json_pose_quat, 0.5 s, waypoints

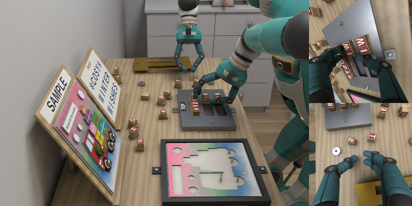R 416 -155 895, 11 50 -86, 97 -24 -2, 13, tips 0 -15 146, 12 14 147, -12 15 147. L 400 58 873, 36 -23 -91, -73 54 -42, 35, tips 0 -2 138, 12 -53 147, -12 -55 147. Base. Camera 759 965 1408, -17 -86 -49, -98 20 -1
{"right": {"position": [0.416, -0.155, 0.895], "rotation": [0.173, -0.762, -0.590, -0.204], "gripper": 0.013, "thumb": [0.000, -0.015, 0.146], "index": [0.012, 0.014, 0.147], "middle": [-0.012, 0.015, 0.147]}, "left": {"position": [0.400, 0.058, 0.873], "rotation": [0.109, -0.444, 0.869, -0.187], "gripper": 0.035, "thumb": [0.000, -0.002, 0.138], "index": [0.012, -0.053, 0.147], "middle": [-0.012, -0.055, 0.147]}, "base": [0.000, 0.000, 0.000]}

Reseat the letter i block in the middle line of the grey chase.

{"right": {"thumb": [0.000, -0.016, 0.146]}, "left": {"position": [0.399, 0.058, 0.868], "rotation": [0.107, -0.445, 0.870, -0.182], "gripper": 0.009, "thumb": [0.000, -0.010, 0.133], "index": [0.012, -0.029, 0.146], "middle": [-0.012, -0.054, 0.147]}}
